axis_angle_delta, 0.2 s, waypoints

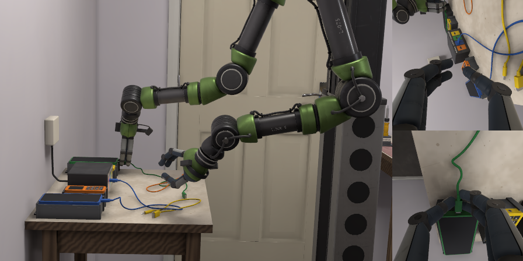R 563 -355 864, 9 6 -99, -10 99 5, 5, tips 0 -11 145, 12 10 146, -12 12 147. L 413 77 943, 68 -68 -29, -1 39 -92, 16, tips 0 17 145, 12 -16 146, -12 -16 146. Base. Camera 393 1727 1347, -4 -98 -17, -100 3 3

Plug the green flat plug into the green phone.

right position: 0.7 0.0 0.1; rotation: -0.04 -0.98 0.19 0.1; gripper: 0.0; thumb: 0.0 1.6 -0.8; index: 0.0 -1.2 -0.5; middle: 0.0 -1.5 -0.6
left position: 0.0 0.0 0.0; gripper: 1.6; thumb: 0.0 0.0 0.0; index: 0.0 0.0 0.0; middle: 0.0 0.0 0.0
base: 0.0 0.0 0.0
